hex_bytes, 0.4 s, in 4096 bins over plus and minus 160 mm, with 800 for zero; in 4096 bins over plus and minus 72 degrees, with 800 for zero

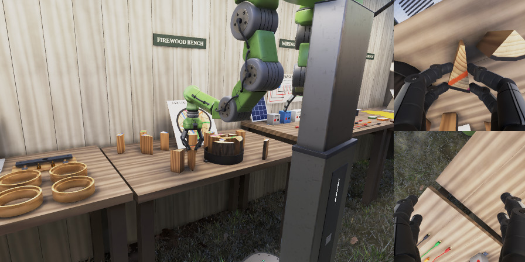R 623 233 1495, 0 100 -1, -97 0 22, 126, tips 18 -74 147, 18 74 147, -18 74 147, -18 -74 147. L -15 374 1162, 0 100 0, -99 0 -14, 17, tips 18 17 146, 18 -16 146, -18 -25 146, -18 24 146. Base. Camera 484, 1 25 97, 100 -2 0

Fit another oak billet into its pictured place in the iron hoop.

8008008008008008000008008008008008008008008008008008008007FE8007C6800800800FB38008278128007CD8188007BF817800847814800800800
